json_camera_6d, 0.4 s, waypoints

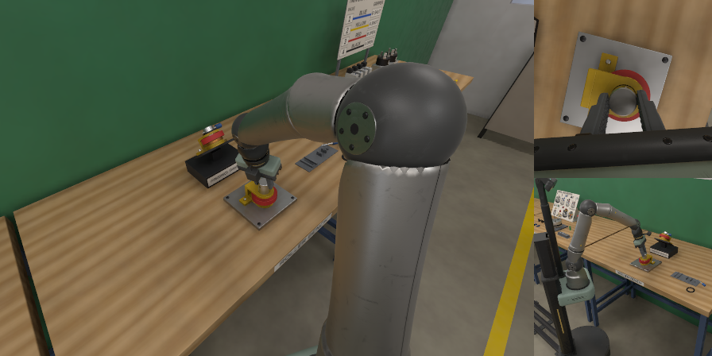R -9 13 731, 13 52 84, 90 29 -33, 34. Base. Head -15 42. Camera 593, 0 -74 -67
{"arm": {"position": [-0.009, 0.013, 0.731], "rotation": [0.418, -0.800, 0.431, 0.898, 0.294, -0.327], "gripper": 0.034}, "base": [0.000, 0.000, 0.000], "head": [-0.267, 0.732]}

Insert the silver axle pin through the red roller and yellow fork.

{"arm": {"position": [-0.008, 0.019, 0.736], "rotation": [0.410, -0.804, 0.430, 0.902, 0.288, -0.320], "gripper": 0.024}, "base": [0.000, 0.000, 0.000], "head": [-0.267, 0.732]}
